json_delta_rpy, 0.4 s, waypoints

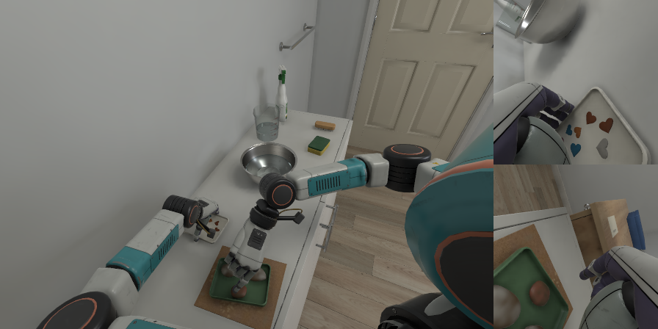R 367 228 87, 24 40 -88, -87 50 -1, 65, tips 16 -10 122, 16 103 119, 6 37 88, -9 32 80, -19 33 73. L 589 280 13, 16 16 -97, -71 71 0, 93, tips 15 12 121, 21 -103 119, 4 -103 123, -12 -99 120, -28 -97 100. Camera 40 281 688, 74 -21 -64, -32 -95 -7

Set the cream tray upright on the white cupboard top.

{"right": {"position": {"x": -1.0, "y": 0.6, "z": 0.0}, "rotation": {"roll": 0.0, "pitch": 0.0, "yaw": 0.1}, "grip": 0.49, "thumb": {"thumb_x": -0.9, "thumb_y": 14.2, "thumb_z": -1.4}, "index": {"index_x": -0.5, "index_y": -13.9, "index_z": 0.8}, "middle": {"middle_x": 0.2, "middle_y": -0.4, "middle_z": -0.7}, "ring": {"ring_x": -0.1, "ring_y": -0.4, "ring_z": -1.6}, "little": {"little_x": 1.3, "little_y": -1.0, "little_z": -3.1}}, "left": {"position": {"x": -1.9, "y": 1.3, "z": -2.1}, "rotation": {"roll": 0.2, "pitch": 0.4, "yaw": 0.1}, "thumb": {"thumb_x": 0.1, "thumb_y": 1.9, "thumb_z": -1.2}, "index": {"index_x": 0.0, "index_y": -1.1, "index_z": 0.0}, "middle": {"middle_x": 0.0, "middle_y": -1.4, "middle_z": -0.2}, "ring": {"ring_x": 0.0, "ring_y": -0.5, "ring_z": 0.0}, "little": {"little_x": 0.0, "little_y": -1.0, "little_z": -0.5}}}
